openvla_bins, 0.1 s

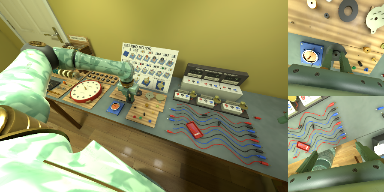R 526 104 307, 0 67 74, 87 37 -33, 110. L -88 16 610, 0 66 75, 94 25 -22, 21. Base. Camera 530, 0 -67 -74

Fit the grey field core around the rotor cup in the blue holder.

128 128 128 128 128 128 255 111 131 125 128 128 128 1 128 128 128
